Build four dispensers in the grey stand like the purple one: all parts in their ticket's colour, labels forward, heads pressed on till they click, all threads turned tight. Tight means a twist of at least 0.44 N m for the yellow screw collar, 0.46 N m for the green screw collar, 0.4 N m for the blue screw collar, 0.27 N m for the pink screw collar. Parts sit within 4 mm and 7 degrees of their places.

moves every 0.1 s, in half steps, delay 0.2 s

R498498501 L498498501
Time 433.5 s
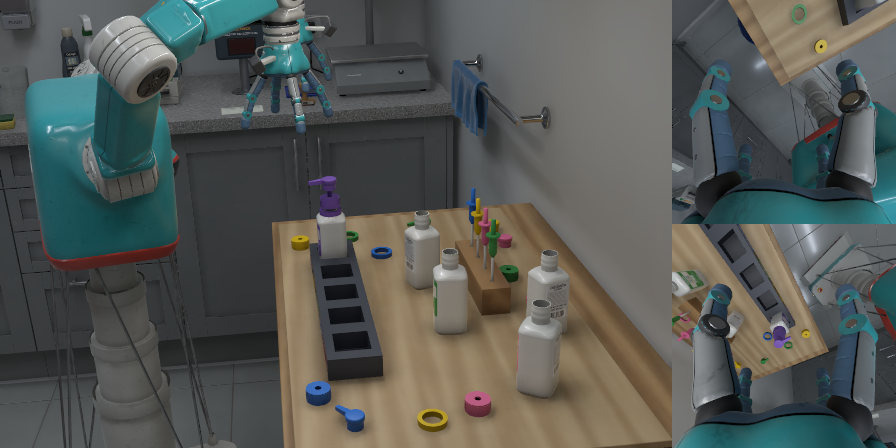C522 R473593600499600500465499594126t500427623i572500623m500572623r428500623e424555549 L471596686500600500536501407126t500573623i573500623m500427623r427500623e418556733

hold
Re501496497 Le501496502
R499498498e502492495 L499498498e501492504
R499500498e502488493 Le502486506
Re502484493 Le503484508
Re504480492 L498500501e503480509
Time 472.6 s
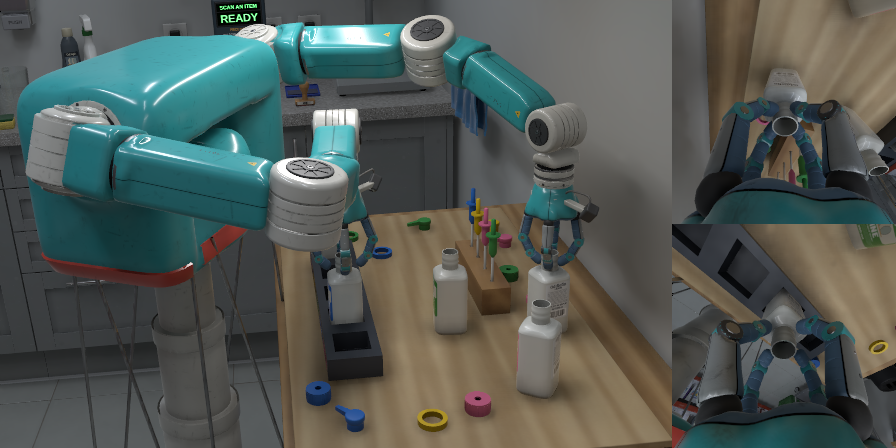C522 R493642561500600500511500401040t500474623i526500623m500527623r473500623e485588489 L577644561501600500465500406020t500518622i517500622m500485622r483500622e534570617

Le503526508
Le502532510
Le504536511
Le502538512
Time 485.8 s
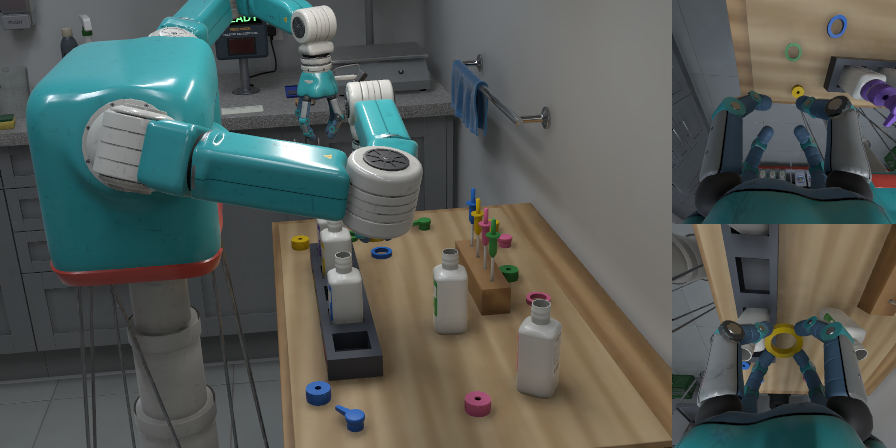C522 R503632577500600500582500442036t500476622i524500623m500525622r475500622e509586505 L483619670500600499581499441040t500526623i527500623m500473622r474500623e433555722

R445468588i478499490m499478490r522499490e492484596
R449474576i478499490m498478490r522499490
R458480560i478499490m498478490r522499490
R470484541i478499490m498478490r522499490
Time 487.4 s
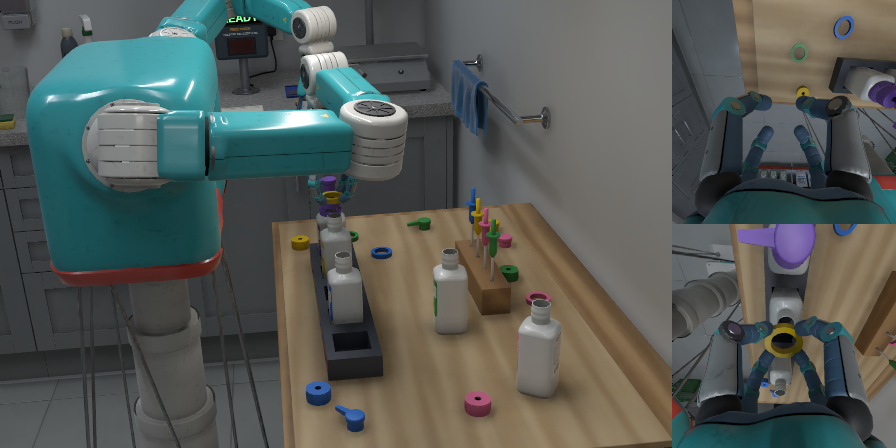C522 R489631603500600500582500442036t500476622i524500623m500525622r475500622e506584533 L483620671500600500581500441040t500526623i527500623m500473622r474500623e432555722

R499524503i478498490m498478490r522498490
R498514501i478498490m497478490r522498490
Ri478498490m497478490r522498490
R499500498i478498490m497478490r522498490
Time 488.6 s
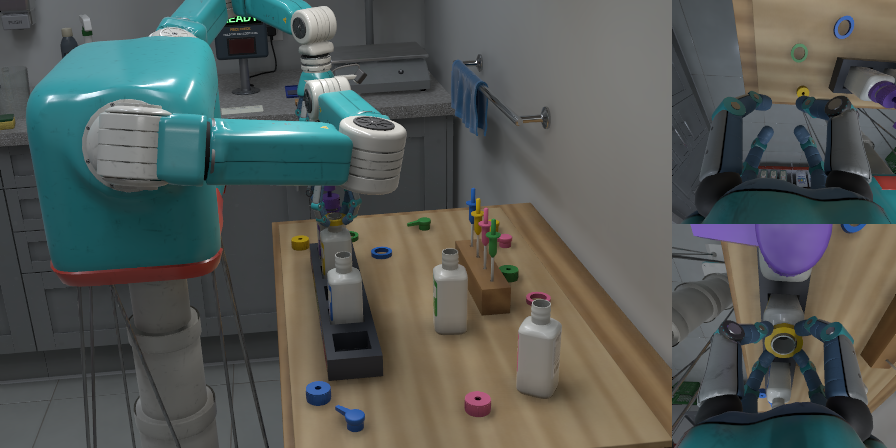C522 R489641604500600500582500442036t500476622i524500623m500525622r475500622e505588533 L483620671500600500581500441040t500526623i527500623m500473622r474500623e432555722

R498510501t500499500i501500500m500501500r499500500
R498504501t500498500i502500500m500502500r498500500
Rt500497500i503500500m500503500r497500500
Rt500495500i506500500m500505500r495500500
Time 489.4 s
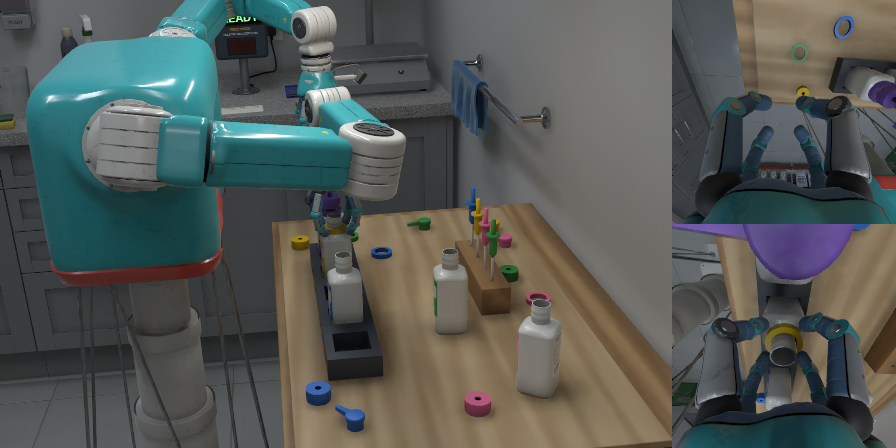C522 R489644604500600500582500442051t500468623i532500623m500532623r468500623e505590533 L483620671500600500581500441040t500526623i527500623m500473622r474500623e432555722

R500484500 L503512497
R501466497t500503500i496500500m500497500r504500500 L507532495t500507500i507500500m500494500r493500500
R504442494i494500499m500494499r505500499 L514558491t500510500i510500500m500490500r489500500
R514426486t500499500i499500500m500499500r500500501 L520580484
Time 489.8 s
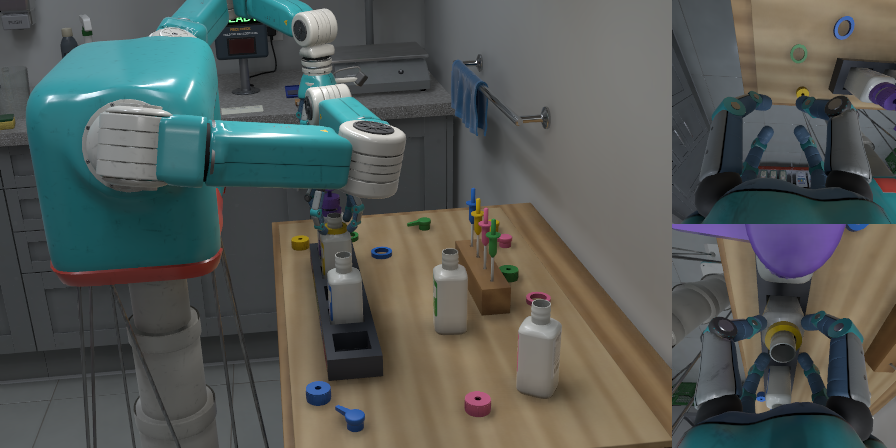C522 R490639603500600500582500442050t500468623i532500623m500532623r468500623e505588532 L485625671500600500581500441045t500529623i529500623m500471623r471500623e434556722

R532424471t500502500i496500499m500496499r504500499 L525594482r494500500
R553436457t500509498i487500496m500488496r513500496e514472457 L527600482
R567458444t500500501i500500501m500500501r501500500e514484444 L527600482
R575480437t500499501i503500501e512494434 L525594482e553554483
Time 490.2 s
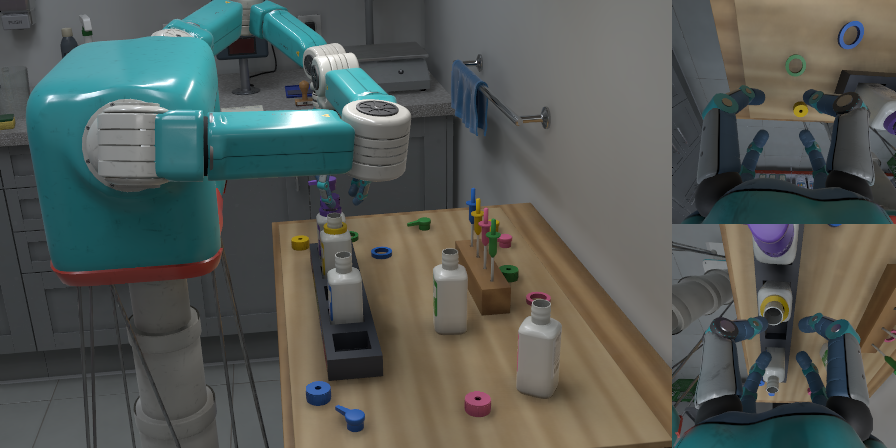C522 R496626598500600500582500442043t500471622i527500622m500527622r473500622e508580526 L489643667500600500581500441059t500536623i536500623m500464623r464500623e445567720

R577498436 L520580484500500500500
R577510436 L515562488
R577518436m500501500 L510542492
R575522437 L505524496
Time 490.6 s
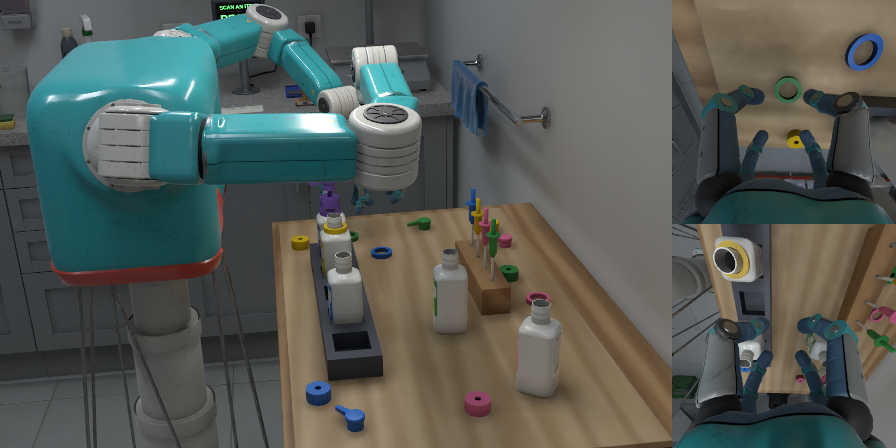C522 R513625585500600500582500442046t500470623i529500623m500529623r471500623e510580512 L494661664499600500581500441060t500536623i536500623m500463623r463500623e454577717

R571526438 L502508499
R567528444
R558526454
R544522463
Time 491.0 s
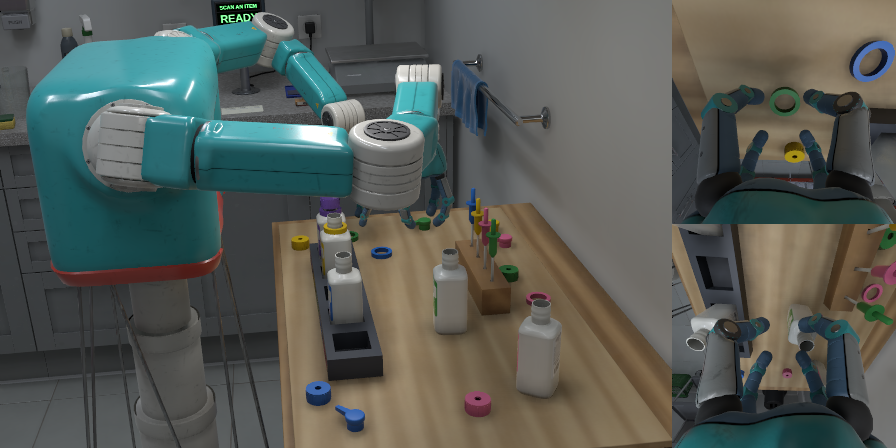C522 R529631572500600500582500442046t500470623i530500623m500529623r471500623e509582502 L495665664500600500581500441060t500536623i536500623m500463623r463500623e456580716

R527514475 L497498499
R514506486
R506502494
R499498498498500501500
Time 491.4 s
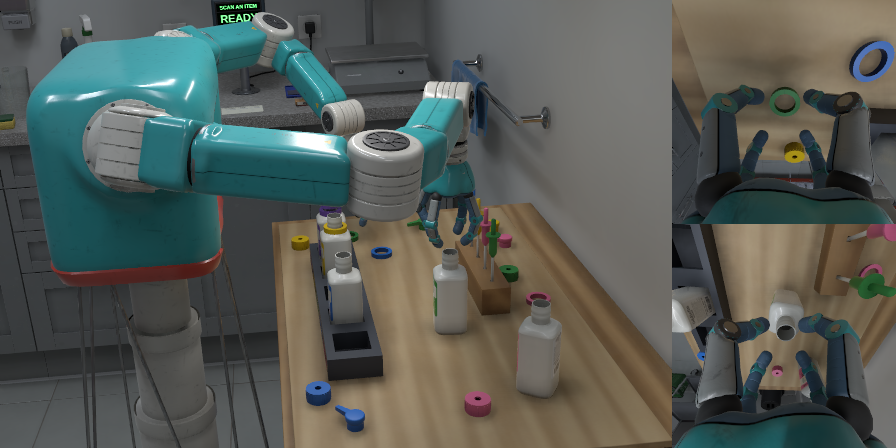C522 R536635566500600500582500442046t500470623i530500623m500529623r471500623e509584498 L495665663500600500581500441060t500536623i536500623m500463623r463500623e456580716

hold
hold
R498504501
R498512501
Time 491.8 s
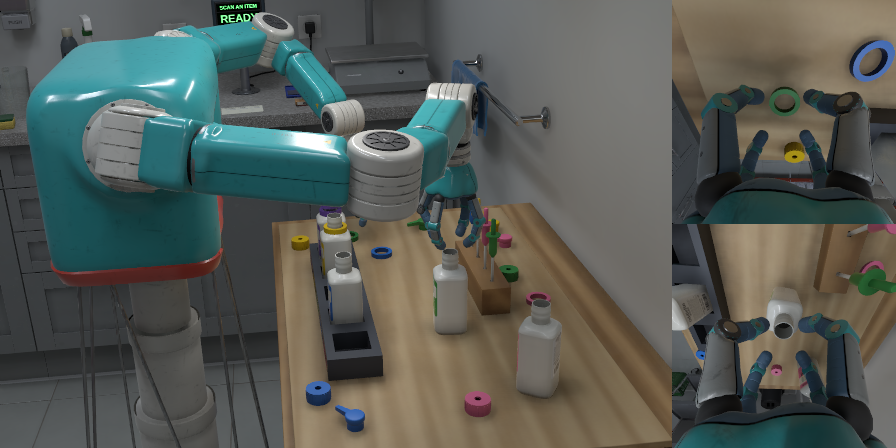C522 R537635566500600500582500442046t500470623i530500623m500529623r471500623e509583499 L495665663500600500581500441060t500536623i536500623m500463623r463500623e456580716

R498520501
R496524501
R497524499
R497522499t500504500i496500500m500496500r503500500
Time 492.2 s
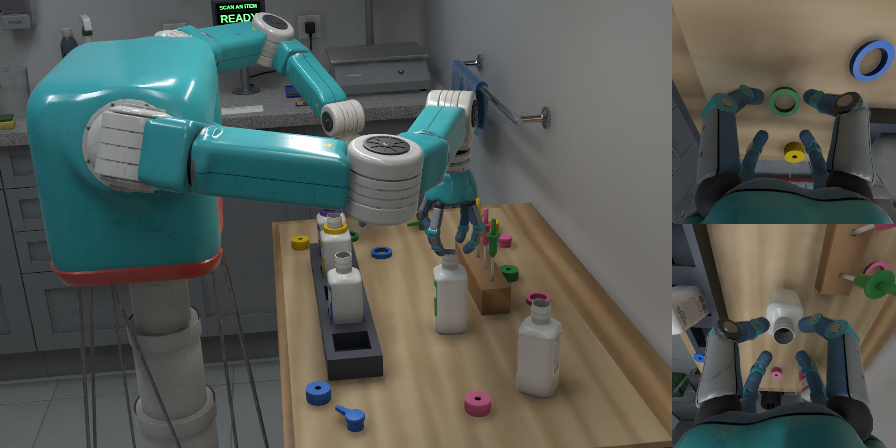C522 R536640566500600500582500442046t500470623i530500623m500529623r471500623e509586499 L495665663500600500581500441060t500536623i536500623m500463623r463500623e456580716

R498516501t500512500i489500500m500488500r511500500
R498510501t500512500i489500500m500488500r511500500
Rt500506500m500494500
Rt500505498i492500498m500492497r507500498
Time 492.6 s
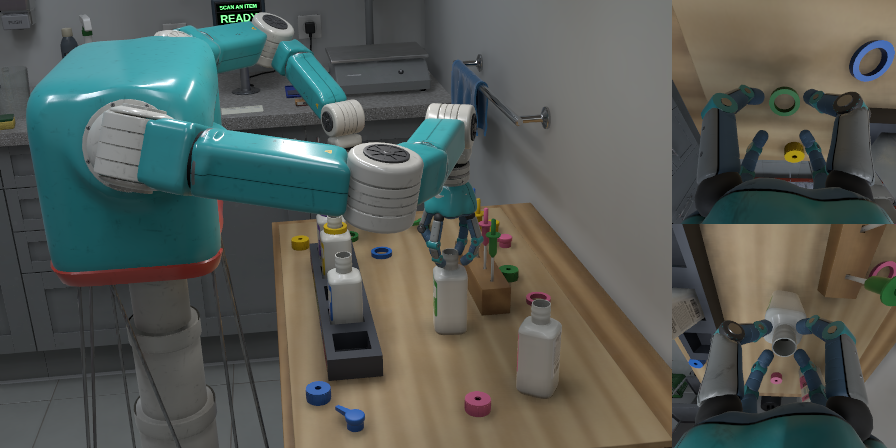C522 R536644566500600500582500442026t500481623i521500623m500520624r479500623e508588499 L495665663500600500581500441060t500536623i536500623m500463623r463500623e456580716

Rt500503500i497500500m500497500r503500500
Rt500505498i494500498m500493497r506500498
Rt500511495i486500493m500485493r514500493
Rt500516491i477500487m500476486r523500487
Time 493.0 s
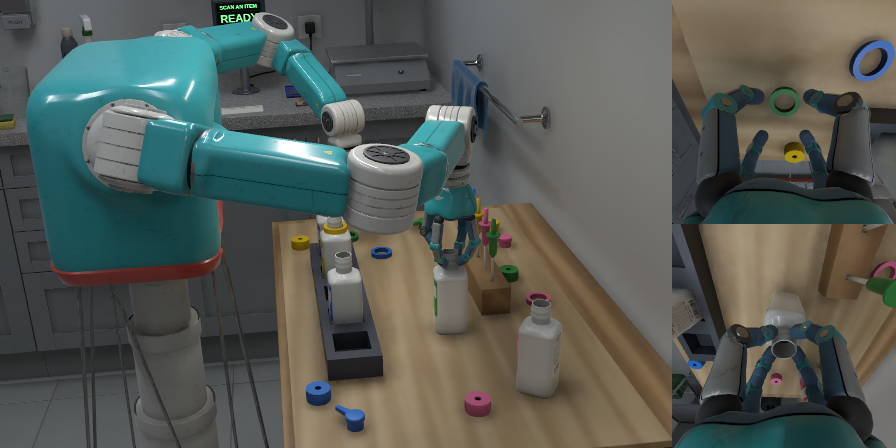C522 R536644566500600500582500442022t500482623i518500623m500518623r482500623e508588499 L495665663500600500581500441060t500536623i536500623m500463623r463500623e456580716

Rt500516491i478500487r522500487
hold
R498496501
R496484501
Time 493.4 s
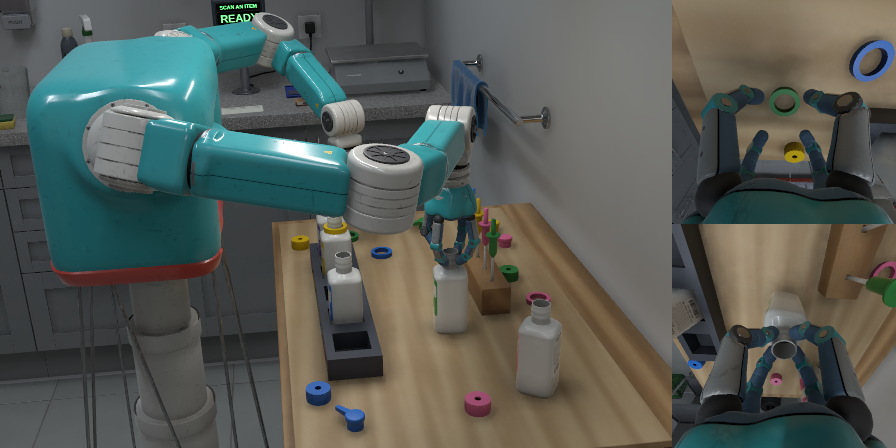C522 R536644566500600500582500442020t500484622i517500622m500517622r483500622e508588499 L495665663500600500581500441060t500536623i536500623m500463623r463500623e456580716

R494468506
R481450524
R463438543500498500500
R442444557500496500500
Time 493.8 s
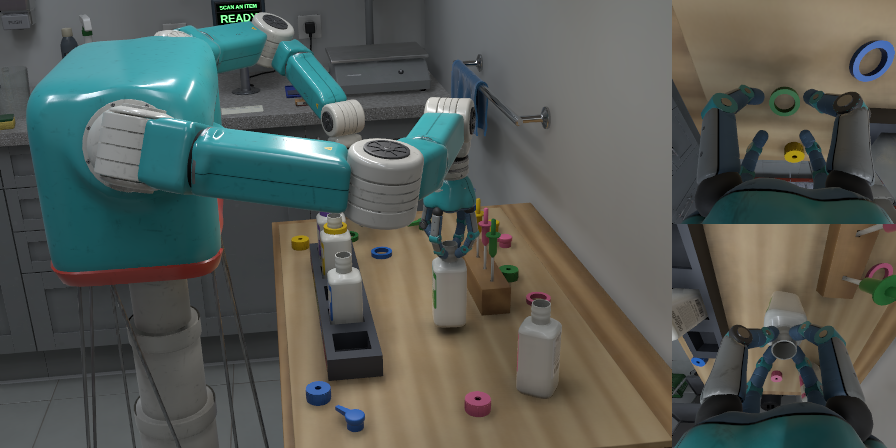C522 R534636569500600500582500443020t500484622i517500622m500517622r483500622e509585500 L495665663500600500581500441060t500536623i536500623m500463623r463500623e456580716

R427458563500494500500
R412474557500494500500
R402486546500494500500
R393496528500494500500e498514524
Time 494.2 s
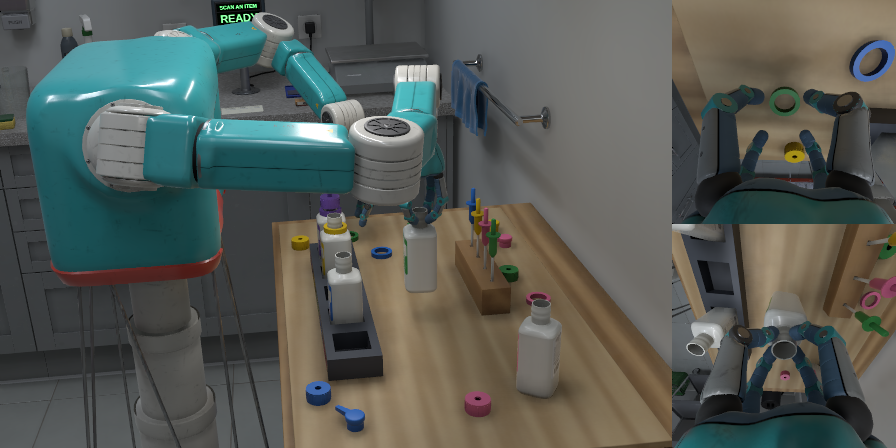C522 R517629582500600499584500446020t500484622i517500622m500517622r483500622e510581509 L495665663500600500581500441060t500536623i536500623m500463623r463500623e456580716

R394500513500494500500
R408504499
R425506493500496500500
R448504491
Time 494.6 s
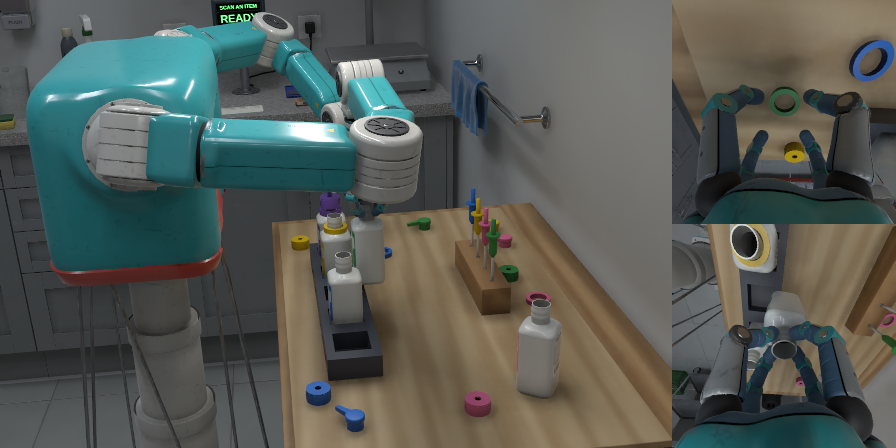C522 R499629584500600499586499449020t500484622i517500622m500517622r483500622e510583513 L495665663500600500581500441060t500536623i536500623m500463623r463500623e456580716

R468502493
R483500495
hold
hold
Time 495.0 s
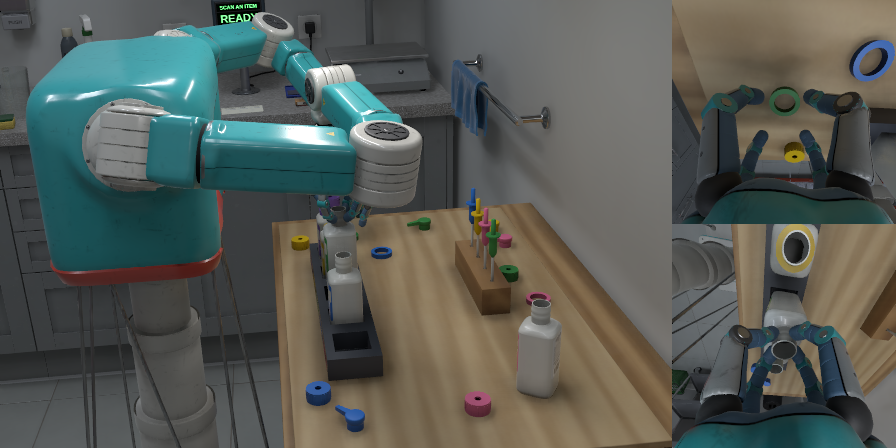C522 R491630582500600500587500450020t500484622i517500622m500517622r483500622e509585513 L495665663500600500581500441060t500536623i536500623m500463623r463500623e456580716

hold
R500504500
R498510501
R498514501500498500500
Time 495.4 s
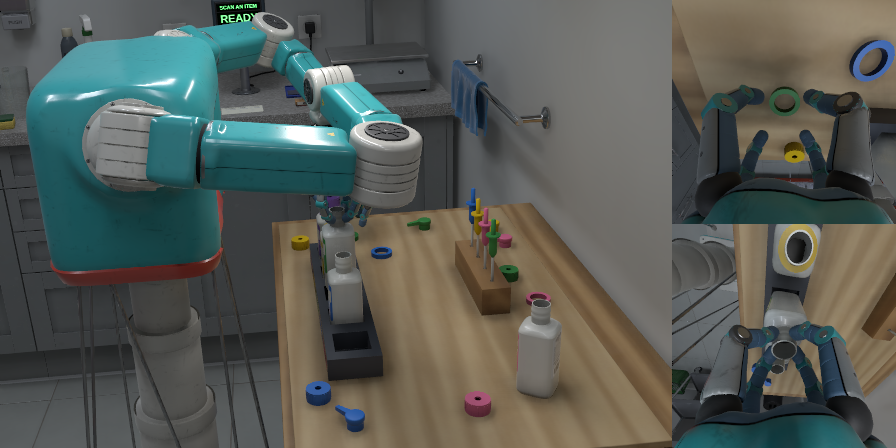C522 R491631582500600500587500450020t500484622i517500622m500517622r483500622e509585513 L495665663500600500581500441060t500536623i536500623m500463623r463500623e456580716

R498516501
R497514499
R497510499
hold
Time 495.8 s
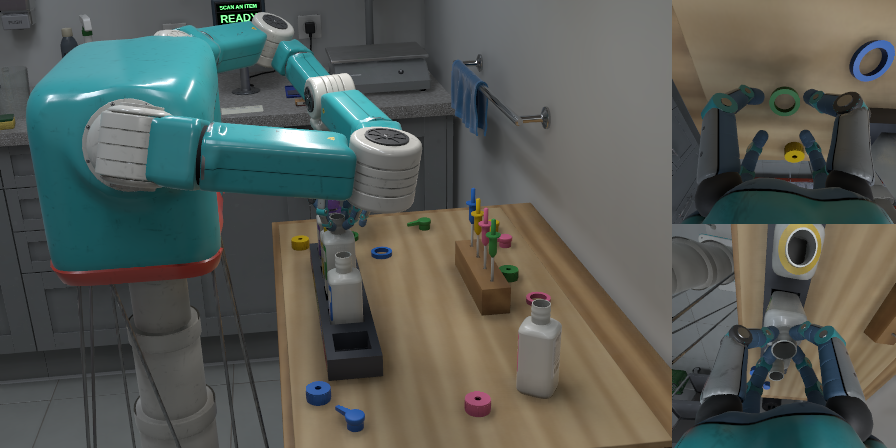C522 R491634582500600500587500451020t500484622i517500622m500517622r483500622e509587513 L495665663500600500581500441060t500536623i536500623m500463623r463500623e456580716

hold
hold
R500506500 L500504500
R500514500 L499512498
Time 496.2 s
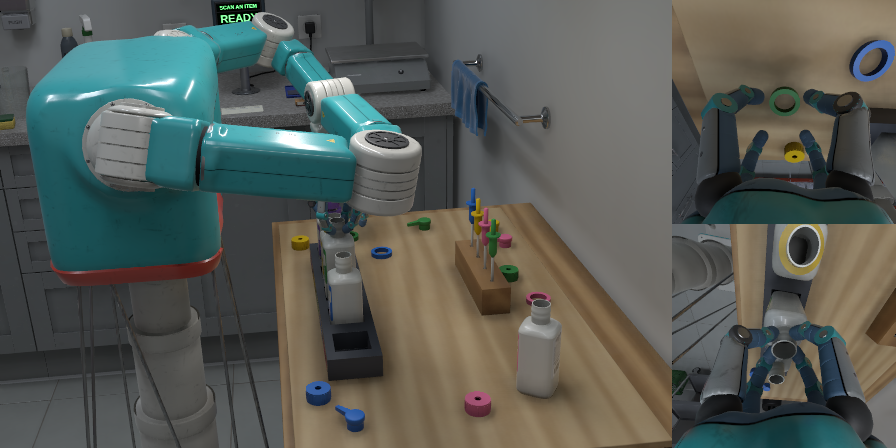C522 R491635582500600500587500451020t500484622i517500622m500517622r483500622e509587513 L495665663500600500581500441060t500536623i536500623m500463623r463500623e456580716

R498520501 L497520499
R498524501t500511494i484500491m500482490r516500491 L499524498
R497520499t500504498i494500497m500494497r506500497 L500524500
R499512498t500499500i501500500m500501500r499500500 L497522499t500497500i496500500m500503500r504500500
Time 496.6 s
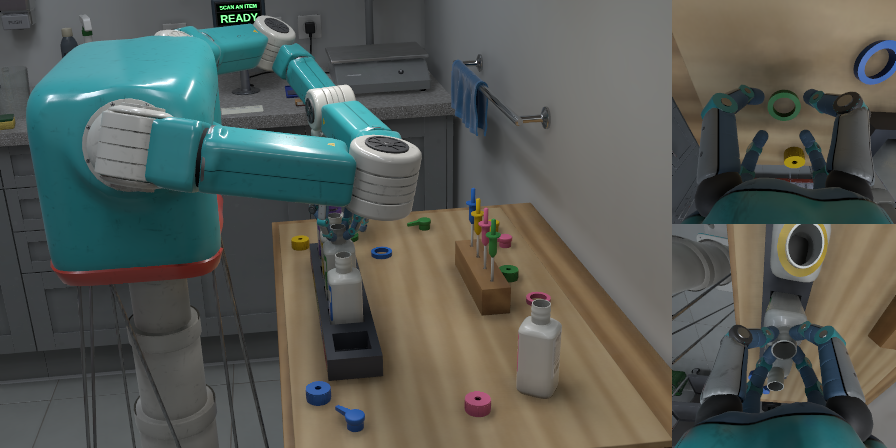C522 R491640583500600500587500451020t500483622i517500622m500517622r483500622e509590512 L495670663500600500581500441060t500536623i536500623m500463623r463500623e456582715

R498504501t500498500i502500500m500502500r498500500 L498516501t500489500i488500500m500511500r512500500
R498500501t500497500i503500500m500503500r497500500 L500510500
Rt500496500i504500500m500504500r496500500 Li493500500r507500500
Rt500493500i507500500m500507500r493500500 L497500499t500496499i493500498m500507499r507500498
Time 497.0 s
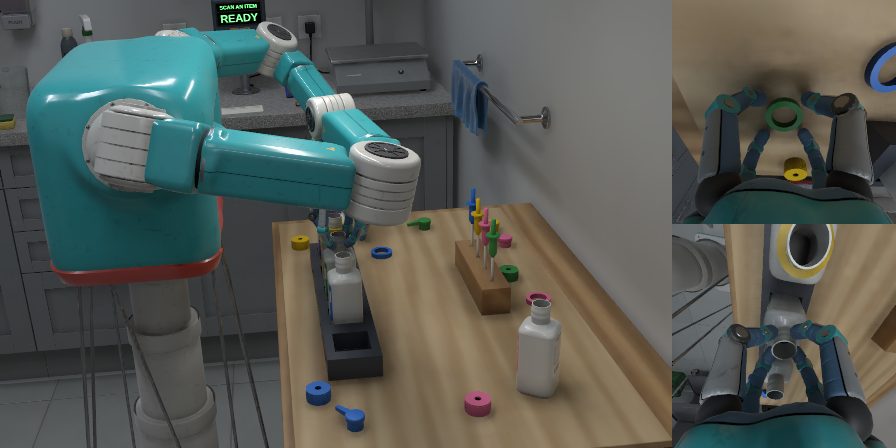C522 R491642583500600500587500451025t500481623i519500622m500520623r481500622e508591512 L495673663500600500581500441044t500528623i529500623m500470623r471500623e457585714

Lt500490497i483500494m500515495r516500494
Ri505500501r496500501 Lt500484493i475500489m500523490r523500489
Rr498500501 Lt500484493m500522489r523500489
Rt500499501
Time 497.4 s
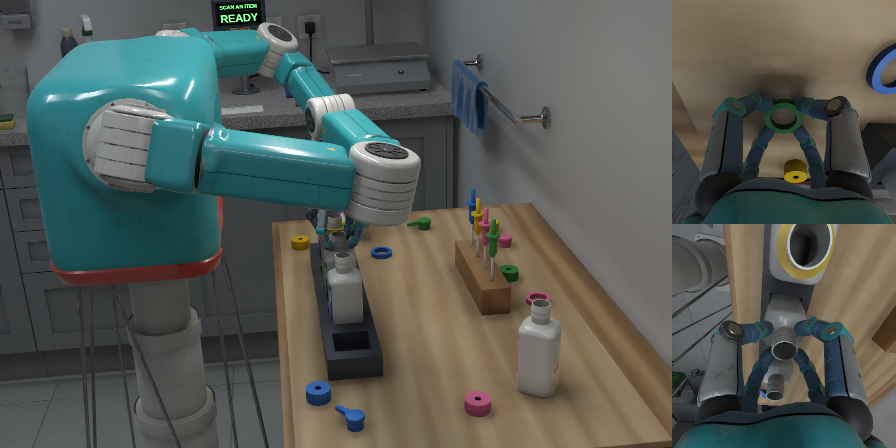C522 R491642583500600500587500451038t500475623i525500623m500526623r475500622e508591512 L495673663500600500581500441036t500524622i525500622m500475622r476500622e457585714

R499496498r499500500 L500496500m500521490
R499484498 L501484497
R499466498t500497500i503500500m500503500r497500500 L505468492
R509440490r497500500 L516448475
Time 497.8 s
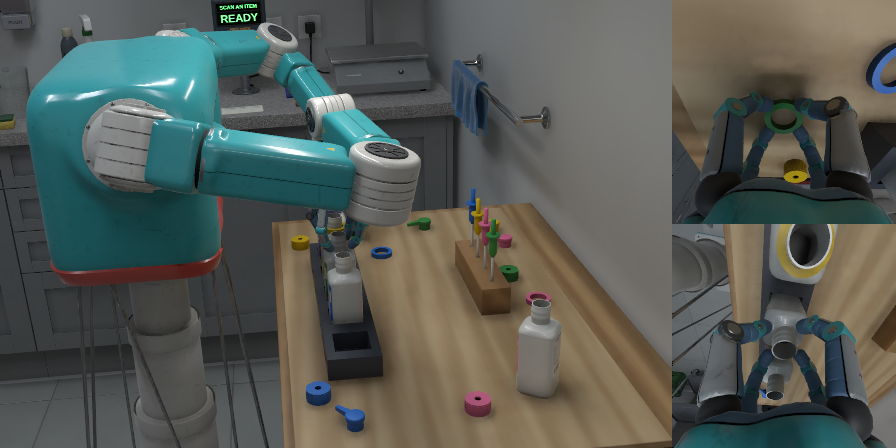C522 R491641582500600500587500451040t500473623i527500623m500526623r473500623e508590512 L495673663500600500581500441035t500524622i524500622m500476622r476500622e457585714

R523424477 L530434459
R544428458 L539430439
R564444441e501458432 L544434427e561480457
R577462430e495458417 L541438419
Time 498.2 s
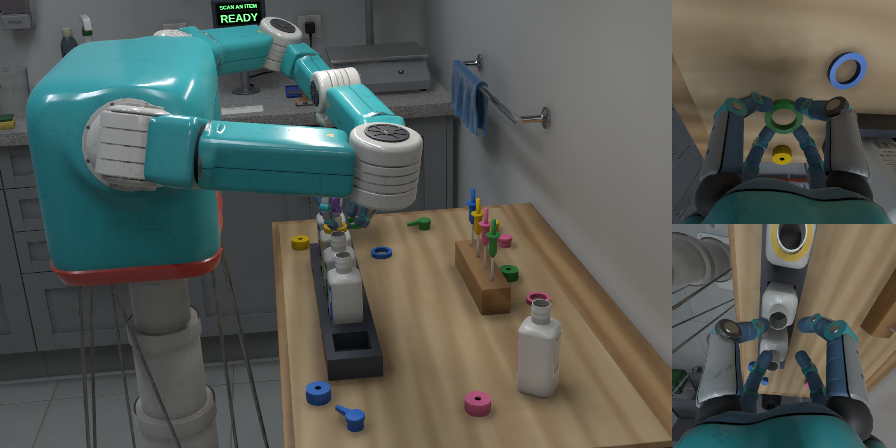C522 R496627578500600500587500451045t500471623i529500623m500529623r471500623e510582507 L501660655500600500581500441035t500524622i524500622m500476622r476500622e463581711

R582478426e490472419 L537440414
R582492426e486488426 L530442408
R582500426500500500500 L521446405
R583504425 L510448405
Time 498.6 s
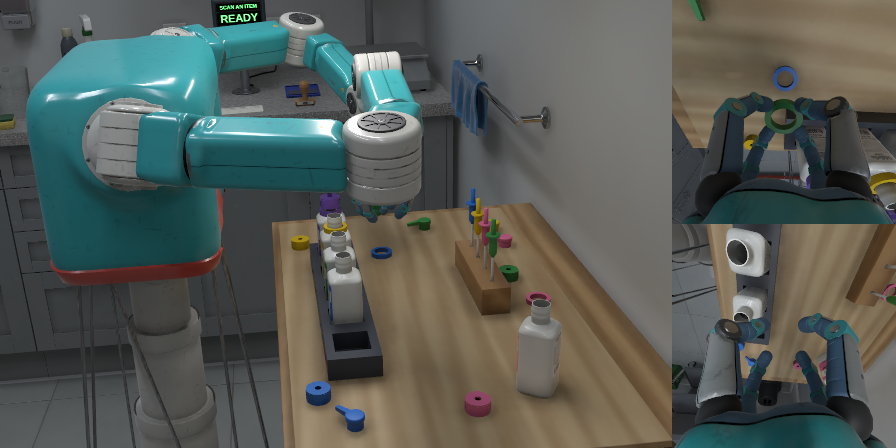C522 R514623562500600500587500451045t500471623i529500623m500529623r471500623e508576490 L509648636500600500581500441035t500524622i524500622m500476622r476500622e477577699

R582510426 L501450402
R580514426 L487452400
R580516426 L475454403
R580520426 L464456407
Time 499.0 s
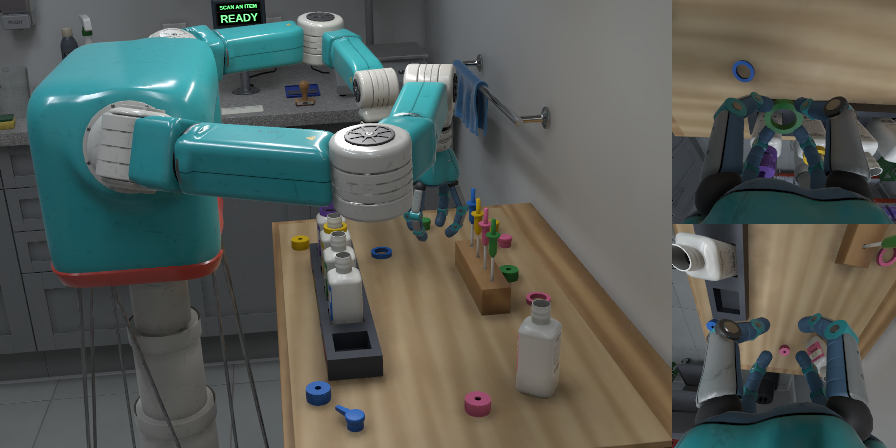C522 R532625547500600500587500451045t500471623i529500623m500529623r471500623e504577479 L510638615500600500581500441035t500524622i524500622m500476622r476500622e487574683

R580522426 L456458408
R578522429 L447462413
R577524430 L440464417
R567522439 L443470431
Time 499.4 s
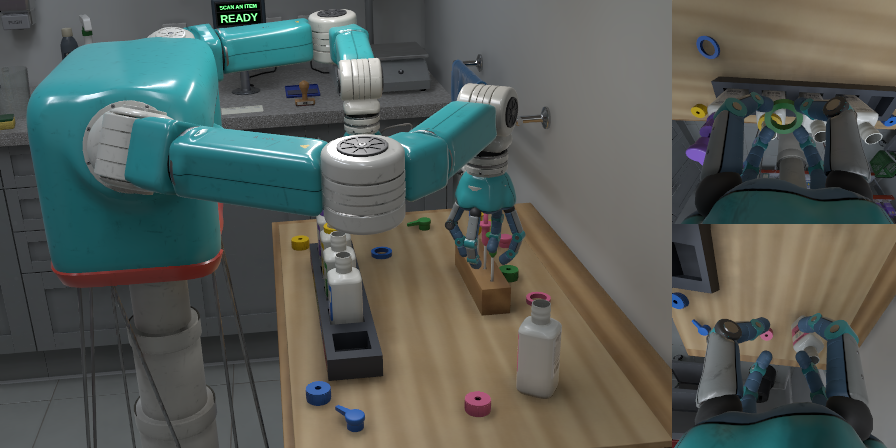C522 R550630531500600500587500451045t500471623i529500623m500529623r471500623e502578476 L501629595500600500581500441035t500524622i524500622m500476622r476500622e493570667

R554518450 L450478446
R536512465 L464484464
R520506480 L475488479
R507500491 L488494491
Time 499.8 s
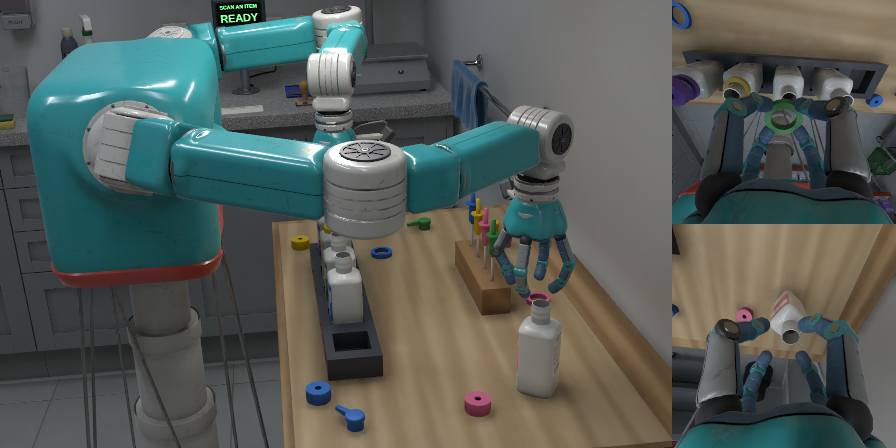C522 R562635520500600500587500451045t500471623i529500623m500529623r471500623e503580477 L491624583500600500581500441035t500524622i524500622m500476622r476500622e495567655

L495498498
R498496501500500500500
hold
hold
L500506500
